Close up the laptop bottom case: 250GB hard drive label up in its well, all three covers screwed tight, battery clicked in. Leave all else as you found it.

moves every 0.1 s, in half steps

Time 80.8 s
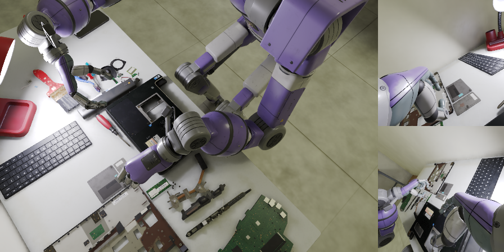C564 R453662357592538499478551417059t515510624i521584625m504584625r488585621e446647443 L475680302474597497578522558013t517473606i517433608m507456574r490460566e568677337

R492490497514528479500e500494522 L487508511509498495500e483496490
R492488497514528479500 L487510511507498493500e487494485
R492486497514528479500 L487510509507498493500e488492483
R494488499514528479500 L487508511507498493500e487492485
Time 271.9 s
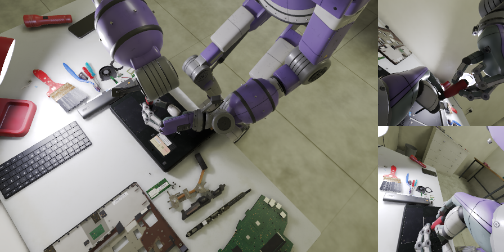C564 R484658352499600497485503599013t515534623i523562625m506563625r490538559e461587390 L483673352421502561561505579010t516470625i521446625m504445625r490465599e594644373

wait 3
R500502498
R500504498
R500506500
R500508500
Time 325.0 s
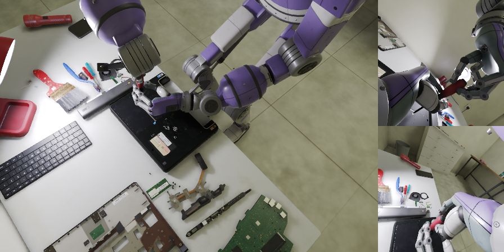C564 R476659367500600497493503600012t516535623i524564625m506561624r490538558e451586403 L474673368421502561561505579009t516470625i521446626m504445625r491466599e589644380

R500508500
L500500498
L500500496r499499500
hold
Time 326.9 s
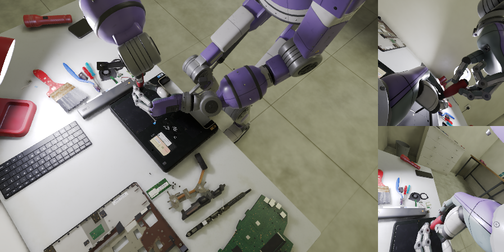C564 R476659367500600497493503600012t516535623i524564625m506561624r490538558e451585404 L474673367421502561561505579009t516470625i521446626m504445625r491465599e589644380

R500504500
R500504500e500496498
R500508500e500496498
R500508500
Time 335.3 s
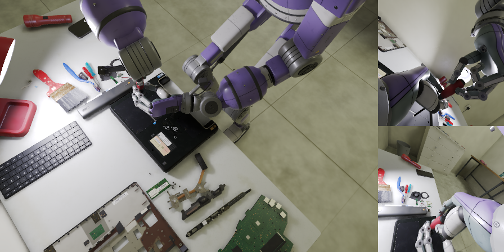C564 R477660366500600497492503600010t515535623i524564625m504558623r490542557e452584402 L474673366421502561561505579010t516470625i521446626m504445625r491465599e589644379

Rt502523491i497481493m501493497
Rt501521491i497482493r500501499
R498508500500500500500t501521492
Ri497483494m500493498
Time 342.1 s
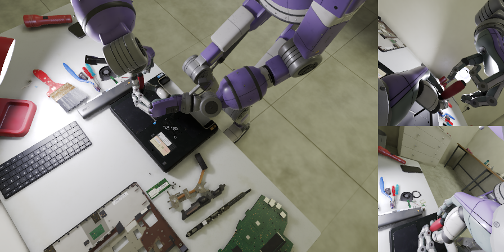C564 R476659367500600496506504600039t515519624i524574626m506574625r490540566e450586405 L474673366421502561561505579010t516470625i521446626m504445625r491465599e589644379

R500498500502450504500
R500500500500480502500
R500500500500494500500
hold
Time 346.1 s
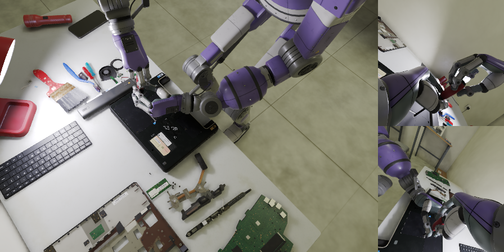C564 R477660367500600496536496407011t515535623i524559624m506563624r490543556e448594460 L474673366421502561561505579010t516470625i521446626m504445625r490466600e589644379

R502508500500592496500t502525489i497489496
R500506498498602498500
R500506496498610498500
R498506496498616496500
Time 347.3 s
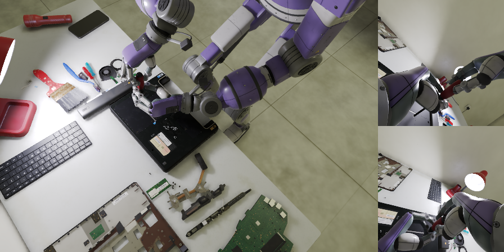C564 R477660366499600495407498463011t515534623i524559624m507563624r490543556e473630446 L474673366421502561561505579010t516470625i521446626m504445625r491465599e589644379

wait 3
R500504500t501513496i499494498m499492497
R500506500502498500500t500499500i500499500m500499500
Ri500501500m500501500
R500506500500498500500t500499500i500502500m501502500
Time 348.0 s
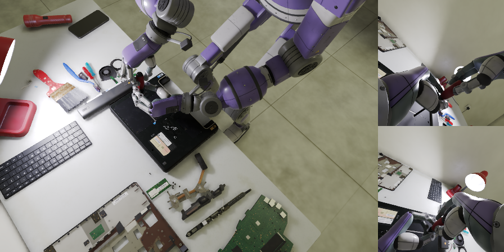C564 R477660366499600496408498462014t515532623i524559625m506564624r490543556e473630447 L474673366421502561561505579010t516470625i521446626m504445625r491465599e589644379

R500504500500498500500t500499500i500503500m500502500
R500500500500490502500t500498500i500503500m500502500
R498496502500452502500t500490500i500510500m500509500r500499504
R496492504500412504500t500489501i500511501m500510501r500499505e436432574
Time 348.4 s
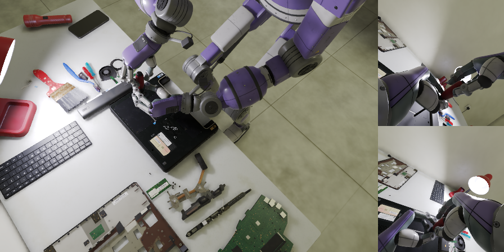C564 R477661366499600496411497455019t515531623i524563625m506566624r490543556e470628450 L474673366421502561561505579010t516470625i521446626m504445625r491465599e589644379

R495490506500390504500t500491501i500509501m500507501r500499506e425404583
R497490506502382504500m500501501r500499505e430394573
R498492504500388502500i500502500r500499505e443402549
R498496504500394500500r500499504
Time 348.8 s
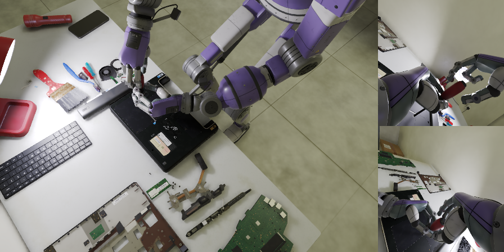C564 R476659367498600497470497405038t515520624i524573626m507575625r490541563e456608464 L474673366421502561561505579010t516470625i521446626m504445625r491465599e589643379

R496496502500402500500
R496496498498408502500
R496496498498414502500e467454465
R498498498500412502500
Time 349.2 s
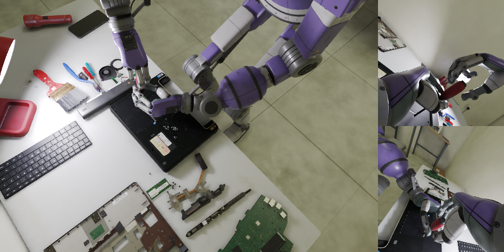C564 R476659368499600496539497408039t515520624i524574626m507574625r490540566e448596461 L474673366421502561561505579010t516470625i521446626m504445625r491465599e589644379

R498498498500412502500
R500498498500404502500m500501500
R500498498502394502500
R500498496502384504500
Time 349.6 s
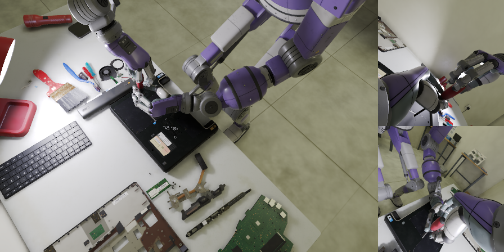C564 R475659368499600496587499451039t515520624i524574626m507574626r490540566e445595447 L474673366421502561561505579010t516470625i521446626m504445625r491465599e589644379

R502498496502378504500e501498386
R502500498502380504500
R500498498502380504500t500499500e511482389
R500500498503382506500e514476397
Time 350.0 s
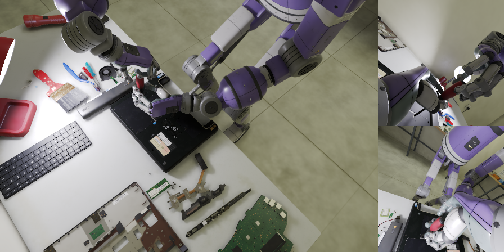C564 R476659367501600495589502545040t515520624i524574626m507575626r490540566e446594425 L474673366421502561561505579010t516470625i521446626m504445625r491465599e589643379

R500498498501378508500
R502500498501382506500e522482424
R502498498501380506500e517460427
R500498498501394506500e512444437
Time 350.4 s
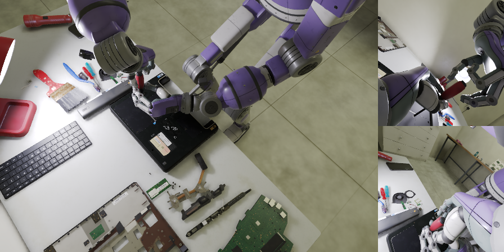C564 R476659367501600496533504594040t514519624i524574626m507575626r490540566e450588408 L474673366421502561561505579010t516470625i521446626m504445625r491465599e589644379

R500498500502434504500e508456461
R500500502502470502500
hold
hold
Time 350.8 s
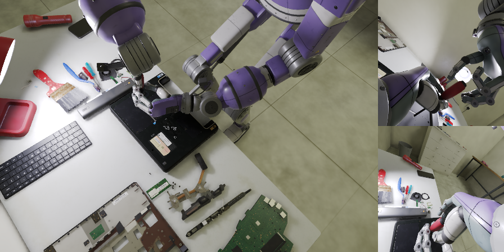C564 R476659367500600497490503599040t514519624i524574626m507575626r490540566e451583403 L474673366421502561561505579010t516470625i521446626m504445625r491465599e589644379

R502500496t501502500i500498500m500498500
R503502494t501507500i500492500m500492500
R503504494t500512500i500487500m500487500
R502504496t500511500i500489500m500488500
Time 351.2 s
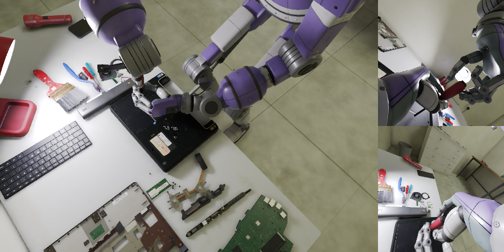C564 R476659366500600497490503599027t515525624i524567626m507567626r490540566e451583402 L474673366421502561561505579010t516470625i521446626m504445625r491465599e589644379

R500504498500502500500t500504500m500494500
R500504500
R500506500t501514495i498492497m499492496r500500499 Lr499501500
R500506500t503530488i497486495m499485493r500500497
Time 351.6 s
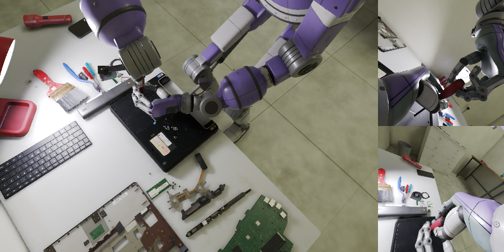C564 R476660366500600497491503600017t515529624i524561626m507562626r490540566e452584402 L474673366421502561561505579010t516470625i521446626m504445625r491465599e589644379

R500506500500502500500t504533486i497484494m499484492
Rt503526490i498487495m499487494r500500497 Lr499500499
Rt503528488i498486494m499485493r500500497 Lr500500499
Lr501500500
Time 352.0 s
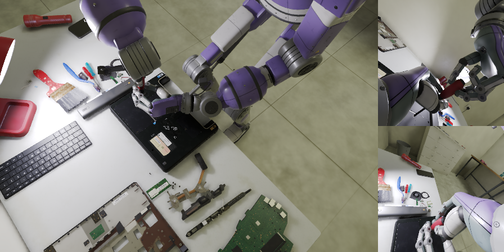C564 R476660366500600497492503600012t515532624i524559625m506561625r490541562e452584402 L474673366421502561561505579010t516470625i521446626m504445625r489466599e589644379

Rt503526489i497488495m500486493r500500497
R500504500500502500500t502523491i497490496m499487494r500501497
Rt502521492i498491497m499489495
Rt502520493r500501497 Lr500499500
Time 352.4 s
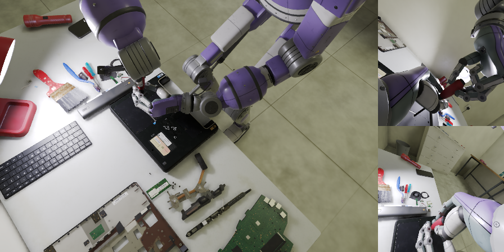C564 R476660366500600497493503600013t515532623i523559625m506561625r490541558e452584402 L474673366421502561561505579010t516470625i521446626m504445625r491466599e589644379

Rt502519493i499491497r500501498 Lr499499500
Rt501518494m500490496
R500504500500508500500t501517494i498492497r500501499
R498504502498550498500e492506517
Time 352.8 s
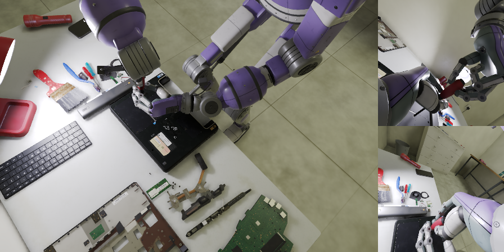C564 R476660366499600497495503600013t515532624i524559625m506561625r490542556e452584402 L474673366421502561561505579010t516470625i521446626m504445625r490465599e589644379

R498506504498594496500 Lr501500500
R498506504498618496500t502521493i498491497m499489496e476518558 Lr501501501
R500506504501624494500t502523491i498490496m499488494
R498506504501624494500t503525490i498489496m499487494e473516588
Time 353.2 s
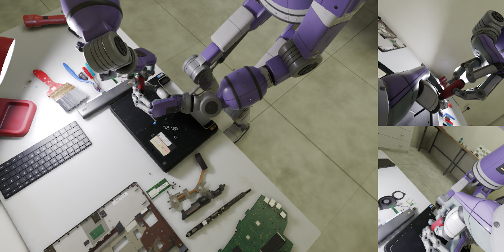C564 R476660366499600496565503576013t514532623i523559625m506561625r490543556e447587413 L474673366421502561561505579010t516470625i521446626m504445625r491466599e589644379

R497506506499624494500
R500506504499622494500t503527489i498488495m500486493e479510606
R500506504499624494500i498487495 Lr499499499
R500506504499624494500e493498612 Lr499498499
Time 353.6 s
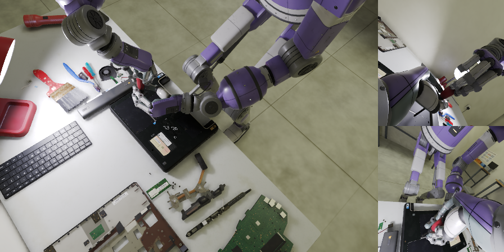C564 R476661367499600496600501507012t514532623i523559625m506561625r490543556e443589435 L474673366421502561561505579010t516470625i521446626m504445625r491466600e589644379

R500506504499618494500t503526490i498488496m499486494 Lr500499499
R500506502499604494500
R502506502498592496500t503524490i499490496m499487494 Lr500501501
R504506500500584496500t503523491m500488495e513514554
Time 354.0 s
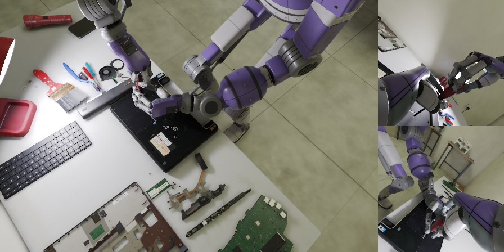C564 R476661367499600496574498432012t514532623i523559625m506561625r490543556e443587452 L474673366421502561561505579010t516470625i521446626m504445625r490465598e589643379

R506506501499582494500t503521492i499491497e526548557
R504506500498584496500i498492497e543576557
R500506500500586496500t503520493m499489495e548582545
R498508500500594496500
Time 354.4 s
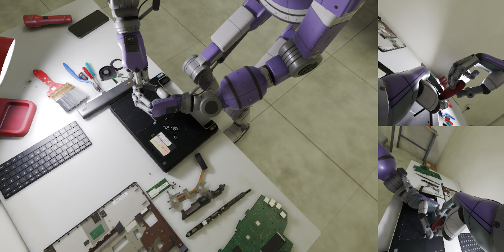C564 R477661367500600497514497401012t514532623i524558625m506561625r490543556e451600462 L474673366421502561561505579010t516470625i521446626m504445625r490466600e589643379

R498506500498602498500t503519493i498492497
R498506498498612498500t503521493
R498506496498620498500t503523491i498490496m500487495e562600446
R498506498500622496500t504525490i498489496
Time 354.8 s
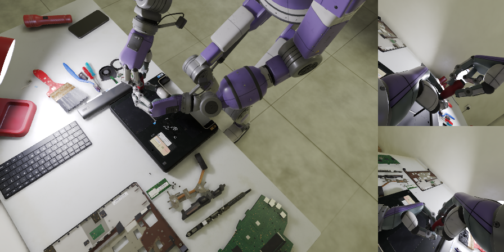C564 R477661366500600496439496421012t514532623i523559625m506561624r490543556e462618458 L474673366421502561561505579010t516470625i521446626m504445625r490466600e589644379

R498506500500620496500m500486494
R500506500500584498500e555558429
R502506500502538500500
R500506502
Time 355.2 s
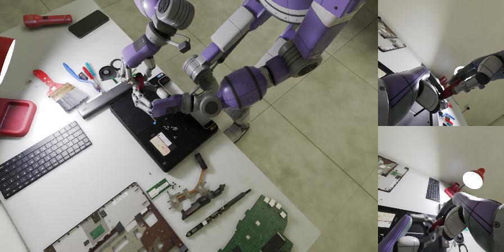C564 R476661366500600495405498469012t514532623i523559625m507561625r490543556e472630445 L474673366421502561561505579010t516470625i521446626m504445625r490466600e589644379

Rt503523491m499487494
R500500500500500500500
hold
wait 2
Rt503522492i498490497m499488495
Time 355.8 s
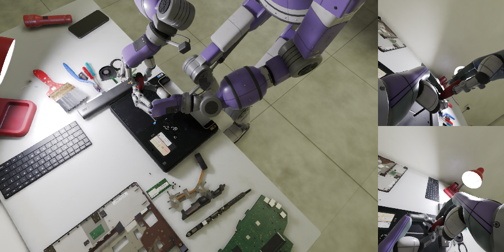C564 R476660366499600496405498469012t514532623i523559625m506561625r490543556e472630444 L474673366421502561561505579010t516470625i521446626m504445625r490466600e589644379

R500504500t501511497i499495499m500494498
R500506500500498500500t500499500i500500499m501500500
Ri500501500m500501500
R500506502502498500500t500499500i500502500m500502500
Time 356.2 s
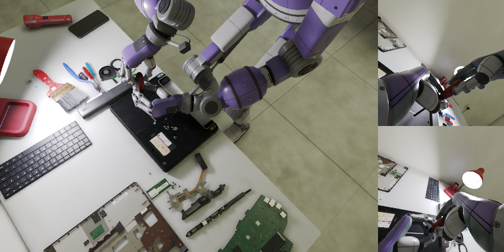C564 R476661366499600495405498468015t514530624i524559625m507562625r490543556e472630445 L474673366421502561561505579010t516470625i521446626m504445625r490466600e589644379

R500502500500498500500t500499500i500503500m500502500
R500500500500490500500t500497500i500504500m500503500
R500496502500452502500t500491500i500511500m500509500r500498504
R500492504500410504500t501490500i500512500m500510500r500499505e436434576
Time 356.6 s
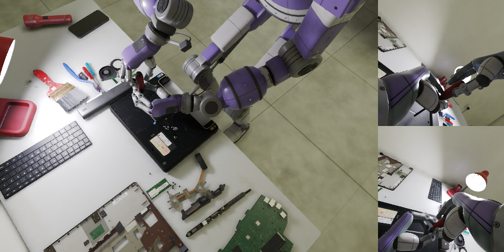C564 R476661366499600496411498455024t514527624i524565625m506567625r490542557e470628448 L474673366421502561561505579010t516470625i521446626m504445625r490466600e589644379

R497490508500386504500i500509500r500499505e425406589
R497490508502382504500t501497500r500499506e432396578
R500490504500382502500t500499501e444398557
R500494502500386502500r500499504e451408529
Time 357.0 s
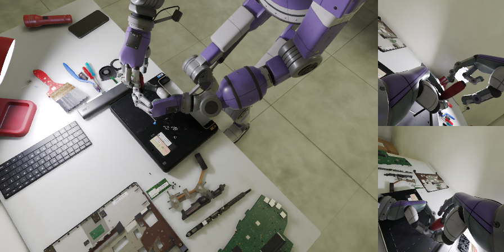C564 R476660368499600497474497403040t515519624i524574625m506574625r490540564e456608463 L474673366421502561561505579010t516470625i521446626m504445625r490466600e589644379

R498496500498396502500
R496498500498406500500
R496498500500412500500e467448467
R496498498500412502500
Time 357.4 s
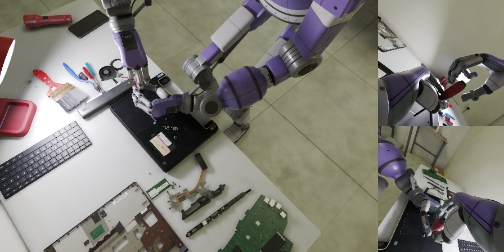C564 R476659368499600496536497407040t515519624i524574625m506574625r490540566e448595461 L474673366421502561561505579010t516470625i521446626m504445625r490466600e589644379

R498498496500412502500
R500498498500406502500
R500498498500394502500
R500498498502384504500e494504397
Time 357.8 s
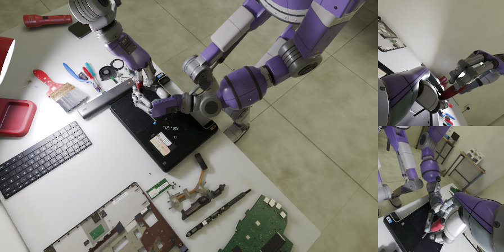C564 R476659368500600496591499458040t515519624i524574625m506574625r490540566e445594448 L474673366421502561561505579010t516470625i521446626m504445625r490466600e589644379

R500498496502378504500
R500498496502380504500e507494386
R502500498501378506500
R500500498501380506500e515476395
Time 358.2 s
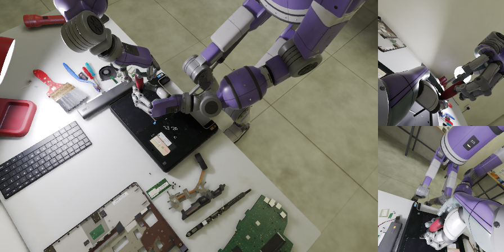C564 R476659367500600495590502544040t515519624i524574625m506574625r490540566e446594425 L474673366421502561561505579010t516470625i521446626m504445625r490466600e589643379

R500500498503378506500
R498498500503378508500
R502498498501378508500e519462428
R502498498501394506500e514454441
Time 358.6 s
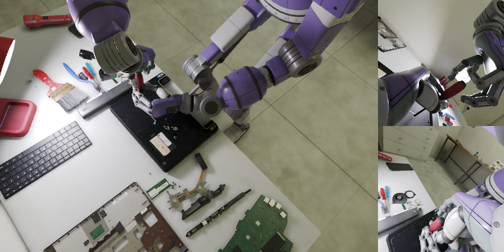C564 R476659367500600496522504598040t515519624i524574625m506574625r490540566e450588408 L474673366421502561561505579010t516470625i521446626m504445625r490466600e589644379

R498498500502434504500
R500500502502468502500
hold
hold
